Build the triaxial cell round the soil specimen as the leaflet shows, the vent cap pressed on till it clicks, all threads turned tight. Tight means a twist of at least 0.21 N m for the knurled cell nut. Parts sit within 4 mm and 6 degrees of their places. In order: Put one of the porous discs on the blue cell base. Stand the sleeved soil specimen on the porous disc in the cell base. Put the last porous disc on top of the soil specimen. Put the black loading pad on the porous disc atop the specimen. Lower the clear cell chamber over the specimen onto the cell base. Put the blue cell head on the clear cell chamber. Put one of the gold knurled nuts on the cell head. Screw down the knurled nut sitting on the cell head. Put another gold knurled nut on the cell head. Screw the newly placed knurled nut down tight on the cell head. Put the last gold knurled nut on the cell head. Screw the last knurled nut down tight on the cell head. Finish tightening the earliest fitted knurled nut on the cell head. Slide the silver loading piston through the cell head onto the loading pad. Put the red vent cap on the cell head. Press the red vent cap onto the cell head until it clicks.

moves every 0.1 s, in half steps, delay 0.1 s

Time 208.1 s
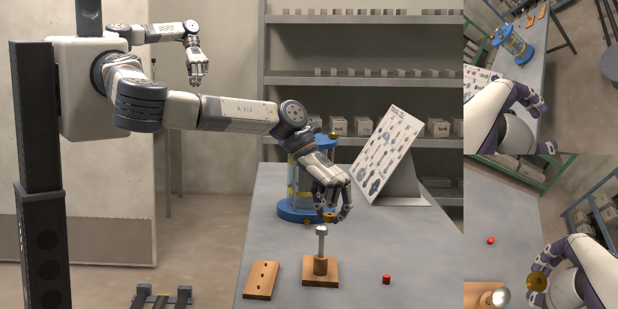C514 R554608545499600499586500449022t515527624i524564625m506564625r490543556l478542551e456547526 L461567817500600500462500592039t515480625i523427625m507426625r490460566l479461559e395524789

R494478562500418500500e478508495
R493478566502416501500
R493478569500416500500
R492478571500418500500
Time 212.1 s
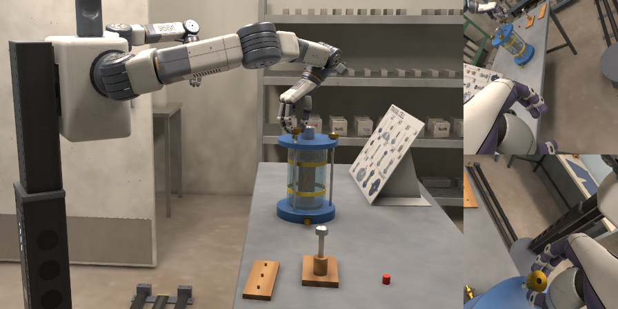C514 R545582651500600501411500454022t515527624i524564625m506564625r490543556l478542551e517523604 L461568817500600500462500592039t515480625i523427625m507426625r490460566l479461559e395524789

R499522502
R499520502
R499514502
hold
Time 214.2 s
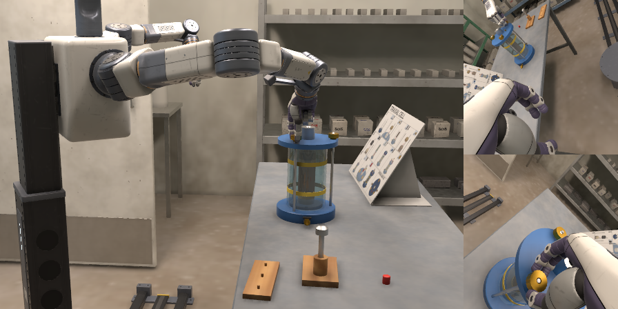C514 R546587652502600499493501600022t515526624i524564625m507564625r490543556l478542551e504525563 L461567817500600500462500592039t515480625i523427625m507426625r490460566l479461559e395524789

R503502500502582501500e481474485
R503502500500578500500e490496487
R503502500500578500500e499512494
R503502500500580500500e507520501
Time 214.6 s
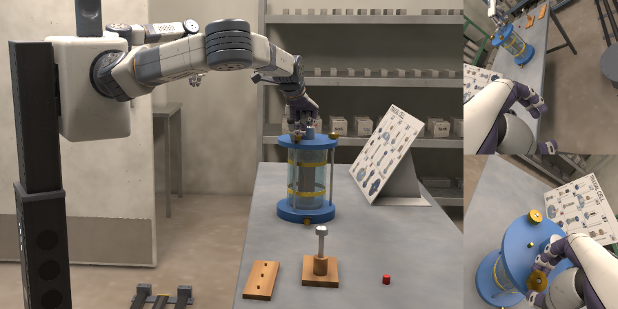C514 R546587652501600499552500585022t515526624i524564625m507564625r490543556l478542551e500520558 L461567817500600500462500592039t515480625i523427625m507426625r490460566l479461559e395524789

R504502498500584500500e515528510
R503502497500596500500e526528526
R503502497500612500500
R503502497498622499500
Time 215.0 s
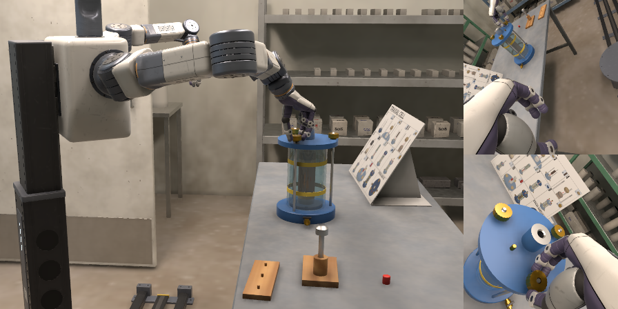C514 R546587651500600499590500544022t515526624i524564625m507564625r490543556l478542551e502525560 L461568817500600500462500592039t515480625i523427625m507426625r490460566l479461559e395525789

R501502498498626499500
R501502498498626499500e545474613
R500502497500628500500e537470617
R500502497499628502500
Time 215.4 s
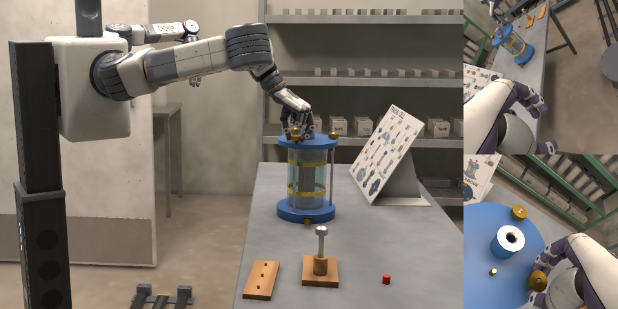C514 R546587651500600499594500466022t515526624i524564625m507563625r490543556l478542551e510522576 L461568817500600500462500592039t515480625i523427625m507426625r490460566l479461559e395525789

R500502497499628502500e523488606
R498502499499626502500e515490597
R497502497500622500500e504474588
R498502499500606500500
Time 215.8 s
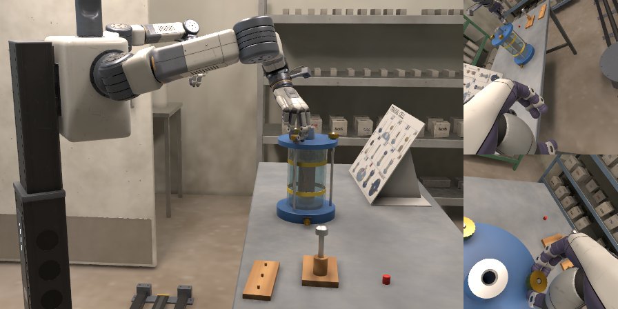C514 R546587651499600500539500408022t515526624i524564625m507563625r490543556l478542551e515519596 L461568817500600500462500592039t515480625i523427625m507426625r490460566l479461559e395524789

R498502499500580500500e499488546
R498502499499544502500
R498500499500518500500
R498502499500504500500
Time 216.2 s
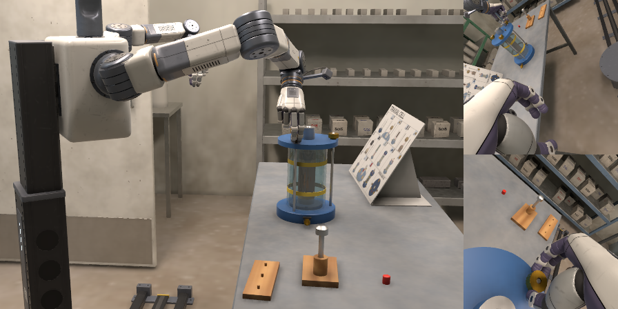C514 R545587651499600500494500400022t515526624i524564625m507563625r490543556l478542551e515516606 L461568817500600500462500592039t515480625i523427625m507426625r490460566l479461559e395525789

hold
hold
R500502500500494500500t501506499i499497500m500498499
R500502500500486500500t499500500i500499500m500499500
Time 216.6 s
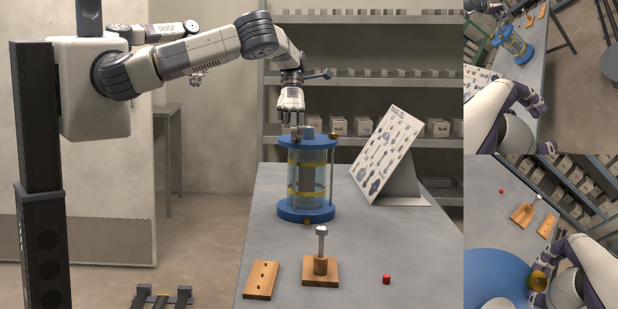C514 R545587651499600500492500400022t515526624i524564625m507563625r490543556l478542551e515516606 L461568817500600500462500592039t515480625i523427625m507426625r490460566l479461559e395525789

R500502500500466500500t500498500i500502500m500502500
R500502500502440501500t500496500i500504500m500504500
R501500498502412501500t500496500i500504500m500504500e490478458
R500498500501392498500m500503500
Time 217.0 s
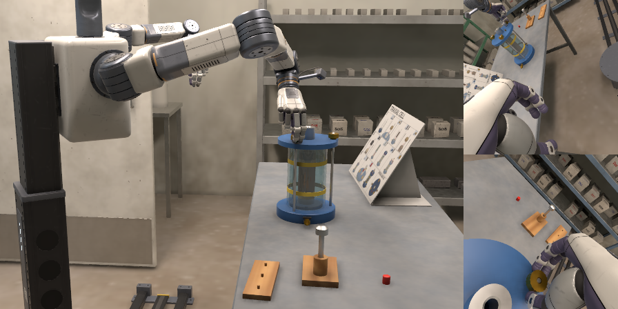C514 R545588651498600500518500402029t515523624i524567625m507566625r490543556l478542551e515516604 L461568817500600500462500592039t515480625i523427625m507426625r490460566l479461559e395525789

R500498500501380498500t499500500i500503500m500504500r500499504l500499503
R499500502501378498500t500501500
R500500500500378500500i500502500m499502500r500498507l501498506
R500500500500380500500m499501500l501499503
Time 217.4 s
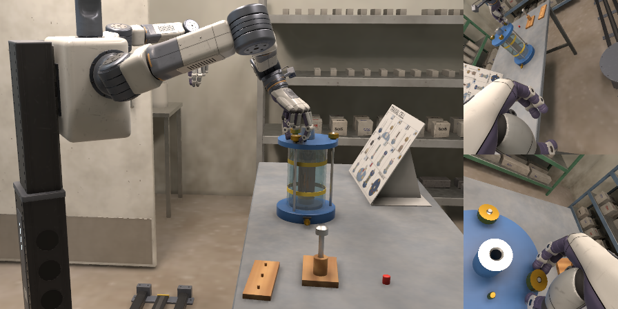C514 R545587651499600500575500434033t515521624i524570625m507570625r490542559l478541553e512513591 L461568817500600500462500592039t515480625i523427625m507426625r490460566l479461559e395525789

R500500500500378500500r500501503
R500500500501380498500r500500502l500500502
R500500500503382500500r500500502e460560393
R501498498503386500500r500499503
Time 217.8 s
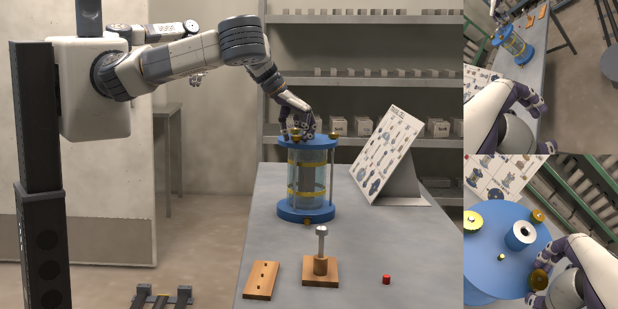C514 R545587651500600499599500516034t515522624i524571625m506571625r490541564l478540557e506518570 L461567817500600500462500592039t515480625i523427625m507426625r490460566l479461559e395525789

R503500497502396501500r500499501l500500501
R504500498503406500500r500499501
R503500500502412501500
R502498501503414500500l501499501e496510492
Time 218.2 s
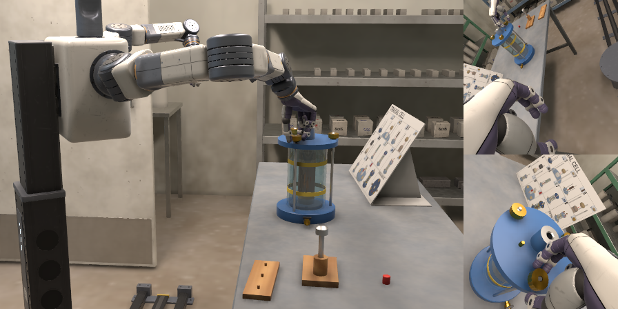C514 R545587651500600499567500574034t515522624i524571625m506571625r490540566l478540558e500527557 L461567817500600500462500592039t515480625i523427625m507426625r490460566l479461559e395525789

R502500501500414500500
R503500500501414498500
R503500500500410500500e523512529
R500500500500402500500
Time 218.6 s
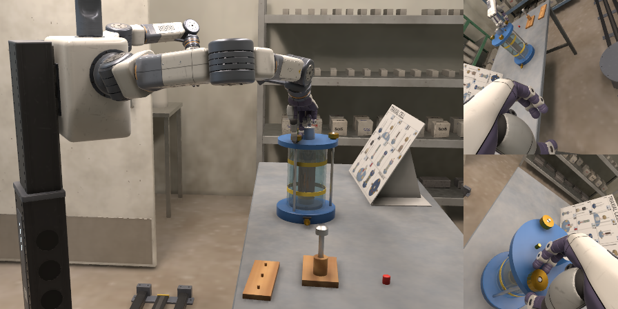C514 R545587651500600499525501597034t515522624i524571625m506571625r490540566l479539559e501529557 L461567817500600500462500592039t515480625i523427625m507426625r490460566l479461559e395524789

R499500502500392500500
R499500502500384500500e547510579
R500500503502380501500
R500500503500378500500e546500606
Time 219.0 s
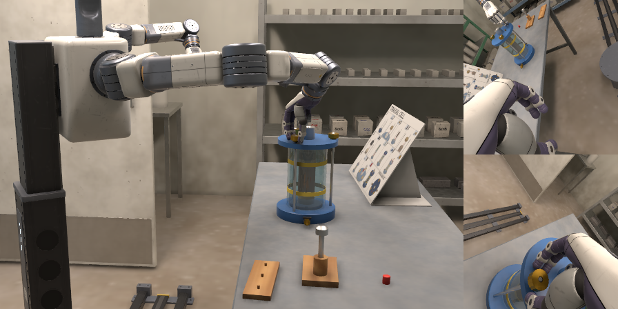C514 R546587651501600500451500587034t515522624i524571625m506571625r490540566l479539559e508532567 L461567817500600500462500592039t515480625i523427625m507426625r490460566l479461559e395525789

R502502501500378500500
R500500500498376499500e534496614
R500500500497376500500
R500498500496378499500t500502500i500497500m500498500
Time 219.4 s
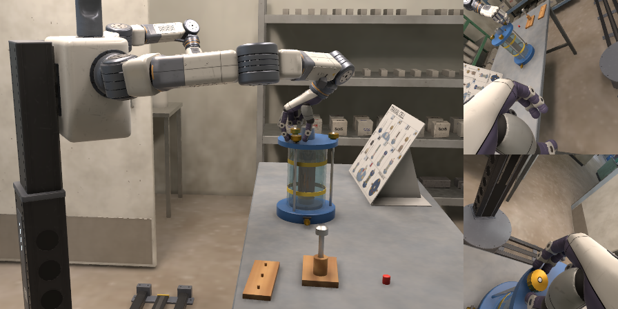C514 R546587651500600501404500527034t515522624i524571625m506571625r490540566l479539559e516532587 L461568817500600500462500592039t515480625i523427625m507426625r490460566l479461559e395525789

R500500500496386499500t500505500i500495500m500496500e509490582
R500500500498400499500i500495500m500496500e504480559
R501500498498424499500t500504500i500495500m500496500e499472540
R501498498498450499500t500499500i500495500m500496500
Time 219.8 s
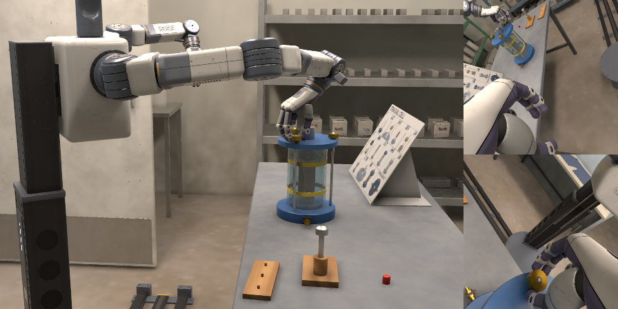C514 R545587652499600501409500458026t515526624i524567626m506567625r490540566l479539559e518531602 L461568817500600500462500592039t515480625i523427625m507426625r490460566l479461559e395525789

R501500498498472499500i499500500m500496500
R502500501498486499500t499501500i499498500m500500501e496490505
R502500501500504500500t500506499i499496499m500499499r500501499
R502500501500524500500t500509498i500494498m500498498r500500497l500500498
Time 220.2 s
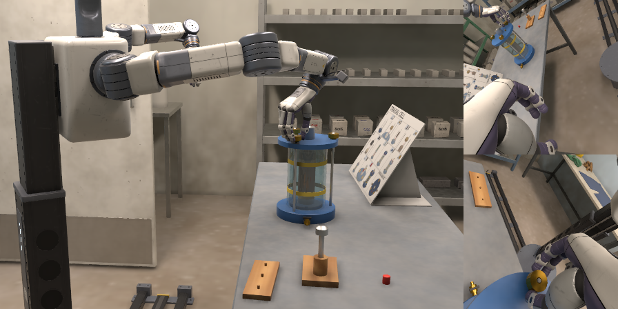C514 R545587651500600500418500442025t515525625i524566626m506565626r490540566l479539559e518528606 L461567817500600500462500592039t515480625i523427625m507426625r490460566l479461559e395525789

R501502498500558500500
R501502498501590498500t501508498m500497499r500500497l501500497e500506459
R501500498500612500500r500500497
R501500498500620500500t503508499i498494499r500500497l501501497
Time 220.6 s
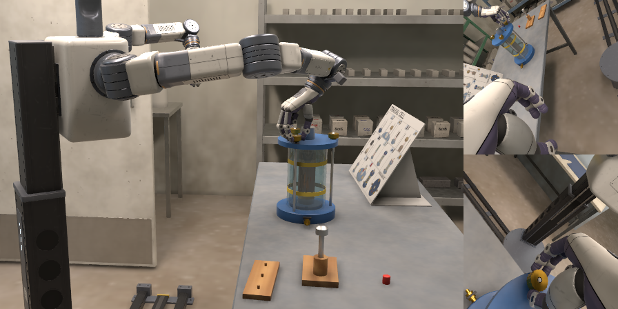C514 R546587651500600500404500470023t514527624i525564625m506565624r490540563l479539557e518529602 L461568817500600500462500592039t515480625i523427625m507426625r490460566l479461559e395525789

R500500500500620500500t503509498m500495498r500500497e482502404
R500500500501620498500t503510498i498493499r500500497l500500498
R500500500501620498500i499492498m500495499r500501497l500500498e465494387
R501500498503620500500m500496499l500500498
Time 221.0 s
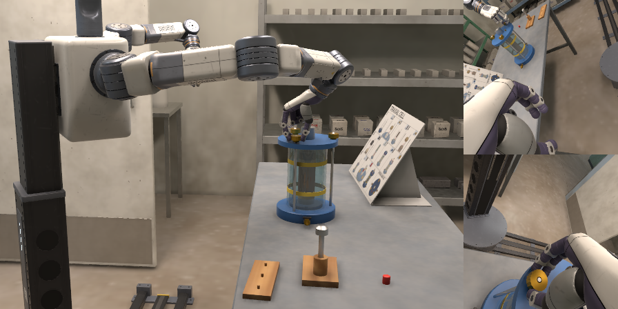C514 R546587652500600499416501554022t515527624i524565626m506565624r490540559l479540554e515529586 L461567817500600500462500592039t515480625i523427625m507426625r490460566l479461559e395524789

R501500498503620500500l500501498e453490396
R501500498501620498500r499501498
R500500500501614498500e452480423
R500500500501604498500
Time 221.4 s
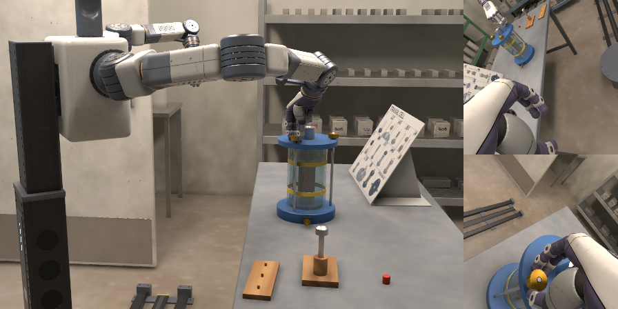C514 R546587651500600499478501598022t515527624i525564626m506565625r490541557l479540552e507527567 L461567817500600500462500592039t515480625i523427625m507426625r490460566l479461559e395524789

R500500500501594498500r500502499l500501499
R500500500501586498500
R500500500502582501500
R500500500502578501500e493500492
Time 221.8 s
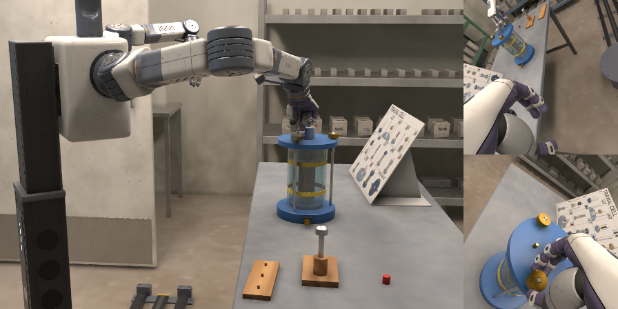C514 R546587651500600500537500593022t515527624i525564626m506565625r490543556l478541551e500524558 L461568817500600500462500592039t515480625i523427625m507426625r490460566l479461559e395524789

R500502500500582500500e504520498
R500502500500586500500t504511498i498493498e513534506
R500500500500594500500e524526524
R500500500500606500500
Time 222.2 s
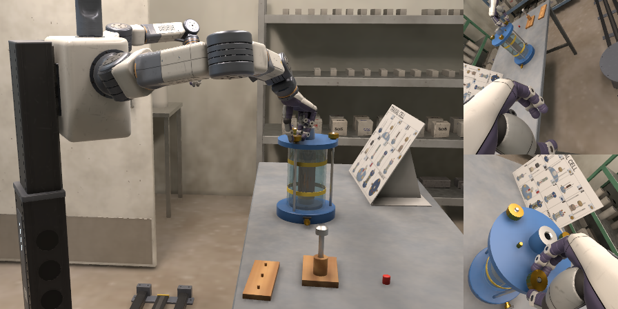C514 R546587651500600500574500567022t515527624i524564626m506565625r490543556l478542551e500525557 L461567817500600500462500592039t515480625i523427625m507426625r490460566l479461559e395524789

R499500502498614499500
R500500503498620499500e549474599
R500502503499622502500
R502502501499622502500e540466617
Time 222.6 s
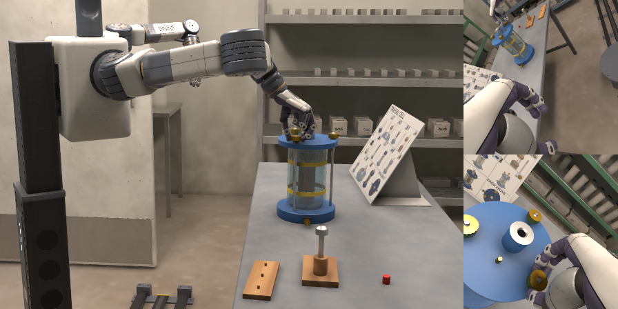C514 R546587651500600501600500492022t516527625i524564626m506565625r490543556l478542551e507525569 L461567817500600500462500592039t515480625i523427625m507426625r490460566l479461559e395524789

R502502501499622502500
R502500501497622500500e526484608
R500502500497622500500e519490600
R500502500499620502500e509476597
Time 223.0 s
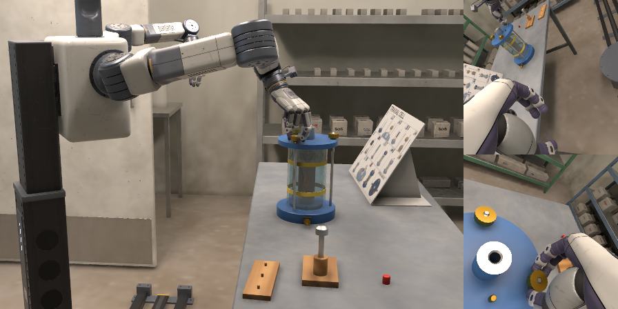C514 R546587651500600501565500424022t515527625i524564626m506565625r490543556l478542551e514521589 L461568817500600500462500592039t515480625i523427625m507426625r490460566l479461559e395525789

R502500501499612502500e503476582
R502500501499596502500e500482564
R502500501499570502500e498486547
R502500501500538503500
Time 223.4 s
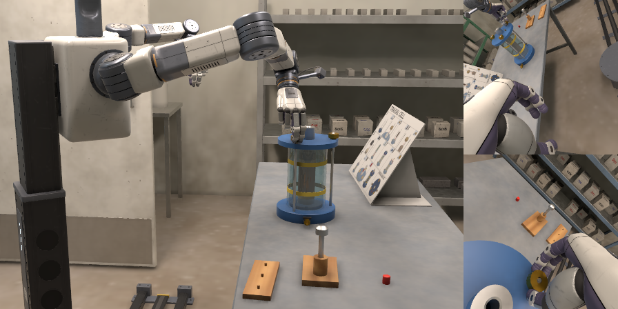C514 R546587651501600500509500400022t515527625i524564626m506565625r490543556l478542551e515517604 L461567817500600500462500592039t515480625i523427625m507426625r490460566l479461559e395524789

hold
hold
R500500500500496500500t503510497i499494498m500498499
R500500500500488500500t501504499i499497499m500499500
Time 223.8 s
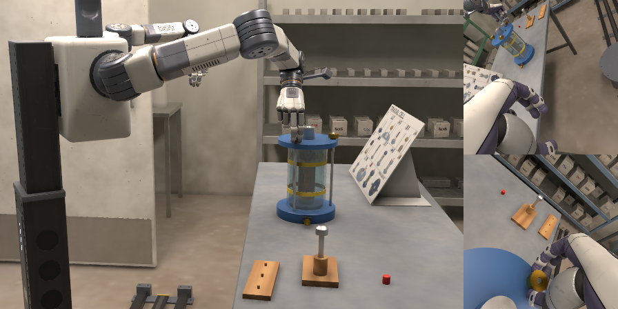C514 R546587651500600500493500400022t515527625i524564626m506565625r490543556l478542551e515516606 L461567817500600500462500592039t515480625i523427625m507426625r490460566l479461559e395525789

R502500501502466501500t500499500i500501500m500501500
R502500501500442503500t500497500i500503500m500503500
R500500500499412502500t500495500i500504500m500505500e490478461
R500502500500394500500t500495500i500506500m500506500r500499504l500499503
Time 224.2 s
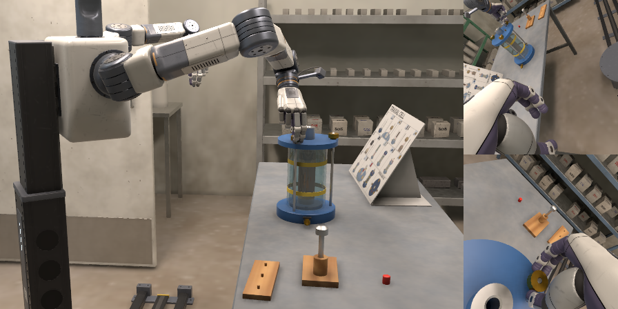C514 R546587651500600500512500401026t515525625i524566626m506567625r490543556l478542551e514515604 L461568817500600500462500592039t515480625i523427625m507426625r490460566l479461559e395525789

R498500499500382500500t500498500m500503500e483478425
R497500500500380500500r500498507l501498506e484502405
R498500499500378500500l500499504
R500502500500380500500r500501503l500500503
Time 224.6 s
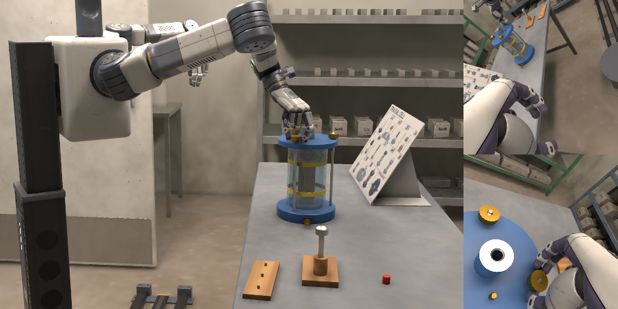C514 R546587652500600500581500442035t515522624i524572626m506571625r490541562l478540555e512512591 L461568817500600500462500592039t515480625i523427625m507426625r490460566l479461559e395524789

R500500500500378500500i500499500r500500502l500500502e470550378
R500498500500380500500r500500502
R500500497502384501500r500499503
R501500498502386501500r500499501l501500501
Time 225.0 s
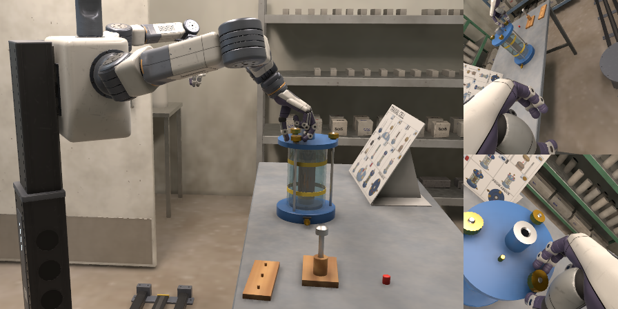C514 R545587652500600499600500507034t515522624i524571626m506571625r490541564l478539558e507520570 L461568817500600500462500592039t515480625i523427625m507426625r490460566l479461559e395525789

R501500498503396500500r500499501
R503500500503404500500
R503500500503412500500l500500501
R503500500502414501500e498506496
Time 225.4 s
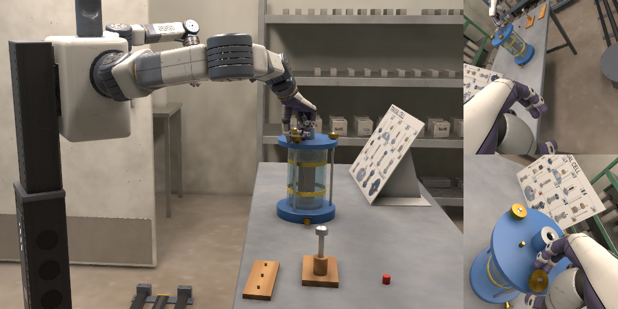C514 R545587651500600499567500574034t515522624i524571626m506571625r490540566l479539559e500527557 L461567817500600500462500592039t515480625i523427625m507426625r490460566l479461559e395525789

R503500500500416500500
R503500500500414500500
R501502498500408500500
R500502500500402500500e533516545
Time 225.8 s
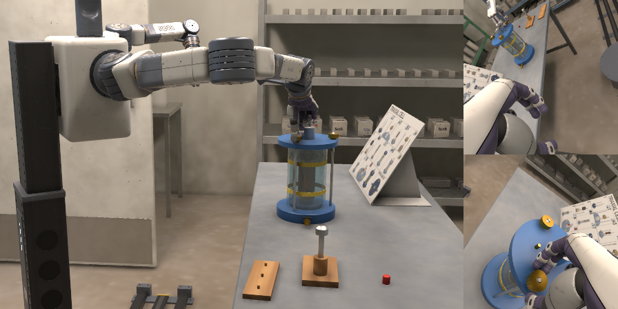C514 R546587651500600499518501598034t515522624i524571626m506571625r490540566l479539560e501529558 L461567817500600500462500592039t515480625i523427625m507426625r490460566l479461559e395524789

R502500501500394500500
R500500503500386500500e547506582
R499500502502378501500
R499500502502378501500e546502606
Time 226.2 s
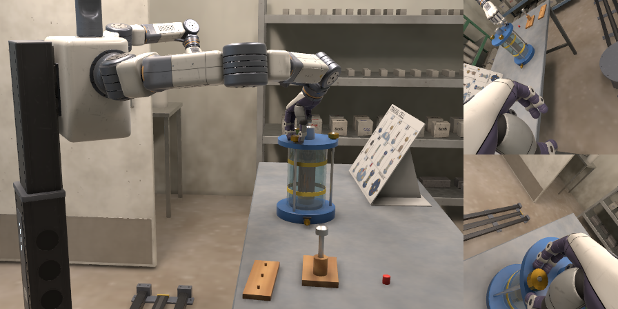C514 R546587651500600500451501587034t515522624i524571626m506571625r490540566l479539560e508531568 L461567817500600500462500592039t515480625i523427625m507426625r490460566l479461559e395524789

R500500500500378500500
R502500501498378499500e531496612
R500500500498376499500
R500500500498376499500t500503500i500496500m500498501e516492598
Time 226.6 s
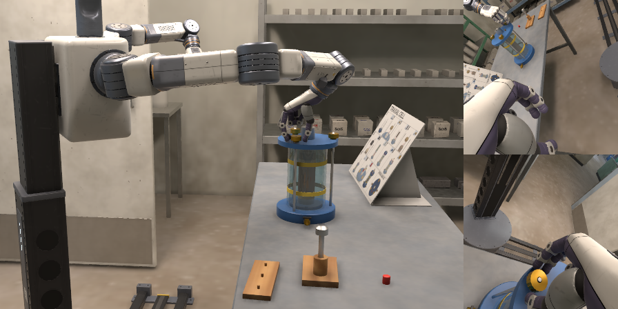C514 R546587652500600501404500527034t515522624i524571626m506571625r490540566l479539560e516532587 L461568817500600500462500592039t515480625i523427625m507426625r490460566l479461559e395524789

R500500500498386499500t500505500i500494500m500496501
R501500498497402497500t500505500i500494500m500495500e502482555
R501500498497426497500t500505500i500493500m500494500e498478537
R501500498497448497500t499500500i500498500m500494500
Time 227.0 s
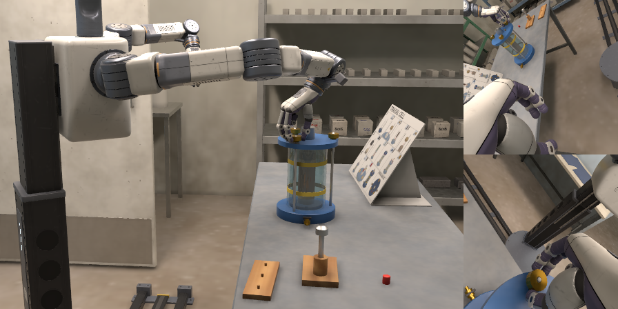C514 R546587652500600501409500458026t515526625i524566626m506567626r490540566l479539560e518531602 L461568817500600500462500592039t515480625i523427625m507426625r490460566l479461559e395524789

R500500500498470499500t500501500i500497499m500499500e499484514
R501500498500486500500t500506498i499495498m500499498r500500499l500500499
R503500500500506500500t501511497i499494498m500498498r500500497l500500497
R503500500500526500500t500509498l501500497
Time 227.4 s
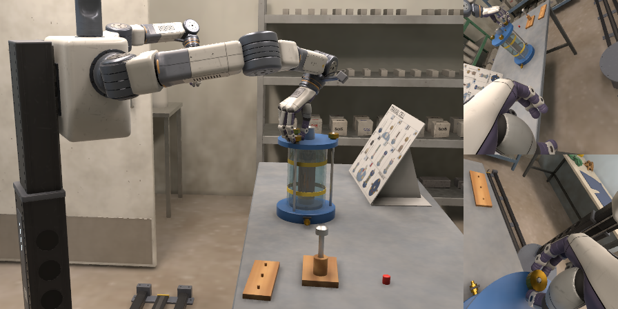C514 R545587651500600500418500442024t515526624i524565626m506565625r490540566l479539559e518527605 L461567817500600500462500592039t515480625i523427625m507426625r490460566l479461559e395524789

R500500500500558500500m500496499r500500497
R500500500500590500500i499493499r500500497l501501498e499508460
R500500500500610500500t502508498r500500497l500500498
R500500500500618500500t503509498r500500497l500500498e488502419
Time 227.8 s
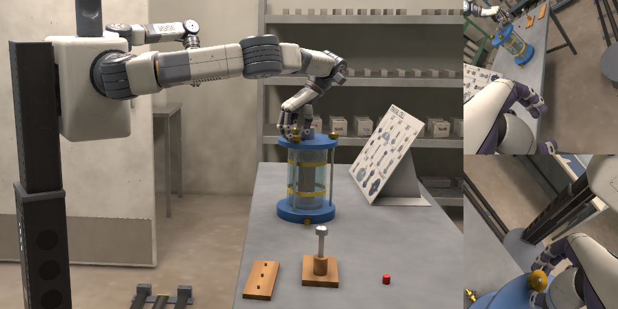C514 R546587651500600500402500480023t514527624i524564626m506565625r490540562l479540556e518529602 L461568817500600500462500592039t515480625i523427625m507426625r490460566l479461559e395524789

R500500500500620500500t503510498i498493498m500495498r500500497l500500498
R501500498500622500500t503511497l500501498e474494395
R501500498502620501500t502512497r500501498l500501498
R501500498501620498500t502512497r500501498l500501498
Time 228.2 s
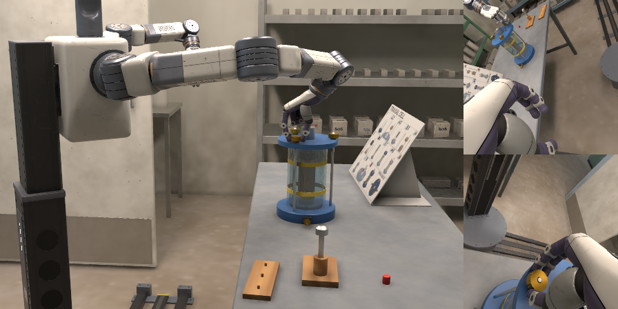C514 R546587651500600499416501555022t515527624i524564626m506565625r490540559l479540553e515529586 L461567817500600500462500592039t515480625i523427625m507426625r490460566l479461559e395525789

R500500500501620498500e453492396
R500500500501620498500r499501499
R500500500501612498500
R500500500501602498500e460480442
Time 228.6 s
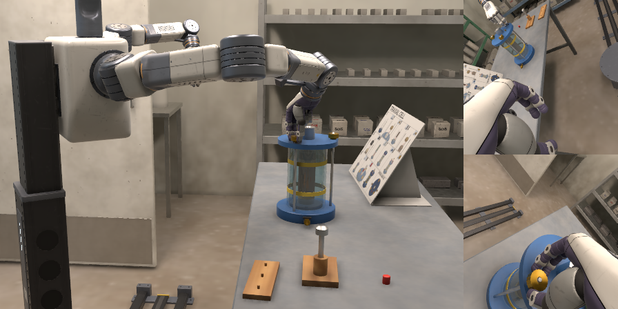C514 R546588651500600499478501598022t515527624i524565626m506565625r490541557l478541552e507528567 L461567817500600500462500592039t515480625i523427625m507426625r490460566l479461559e395525789

R500500500501594498500r500502499l500501499
R500500500501588498500
R500500500502582501500e484484485
R500500500502580501500e493502492
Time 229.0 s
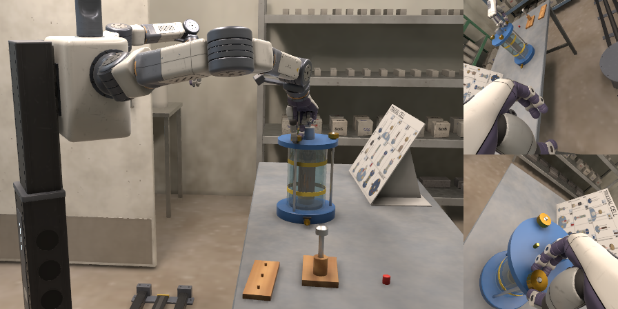C514 R546588651500600500537500593022t515527624i524565626m506565625r490543556l478542551e500524558 L461567817500600500462500592039t515480625i523427625m507426625r490460566l479461559e395524789

R500500500500582500500e504522498
R500500500498586499500e513530506
R500500500500594500500t504511497e524524524
R502500501500604500500
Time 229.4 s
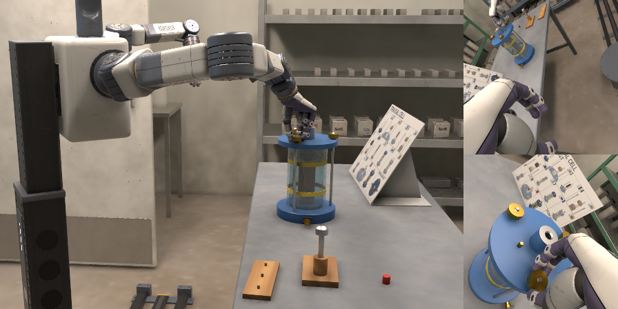C514 R545588651500600500579500561022t514528624i524565626m506565625r490543556l478542551e500526557 L461567817500600500462500592039t515480625i523427625m507426625r490460566l479461559e395524789

R502500501500616500500
R502500501498620499500
R502500501499620502500e546472606
R502500501499620502500e539468614
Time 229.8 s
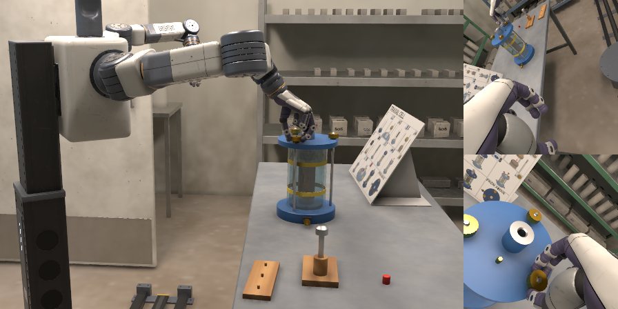C514 R546588651500600501600500492022t516527624i524564626m506565625r490543556l478542551e508525569 L461567817500600500462500592039t515480625i523427625m507426625r490460566l479461559e395524789

R500500500499622502500
R500500500497622500500e528488609
R499500502499622502500e518482605
R502500501499622502500e508468599
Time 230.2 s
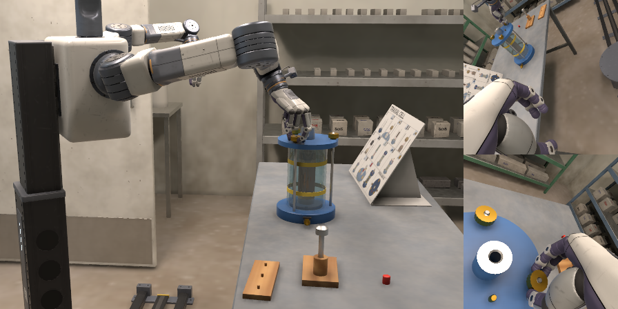C514 R546588651500600501573500431022t515527624i524564626m506564625r490543556l478542551e514522588 L461568817500600500462500592039t515480625i523427625m507426625r490460566l479461559e395525789

R502500501499614502500e502472584
R502500501499594502500e499478566
R502500501499566502500
R500500500500536503500
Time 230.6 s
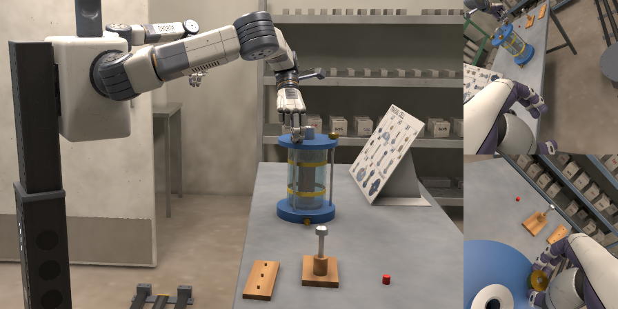C514 R546588651501600500504500400022t515527624i524564626m506565625r490543556l478542551e515517604 L461568817500600500462500592039t515480625i523427625m507426625r490460566l479461559e395524789

R500500500
hold
hold
R502500501500496500500t502507499i499496499m500498500
